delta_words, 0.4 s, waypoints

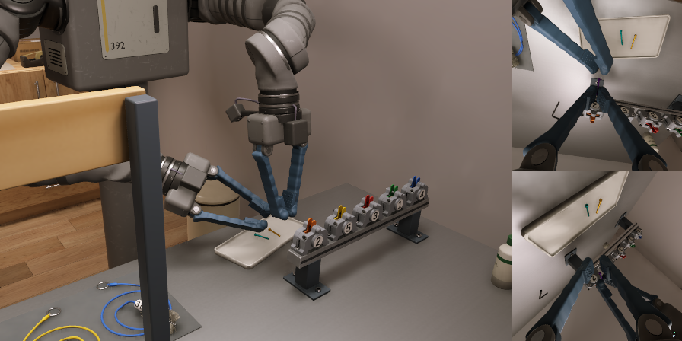R 21 396 716, 92 39 -7, 31 -61 73, 12. L 56 362 683, 9 99 -13, 76 2 65, 1. Camera 477, 1 39 92, 100 -3 0

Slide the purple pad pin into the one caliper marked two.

R right 16 up 13 near 8 tipnear 7 ccw 1 tipright 4 L right 11 up 18 near 8 tipnear 1 cw 1 tipright 2 close 1
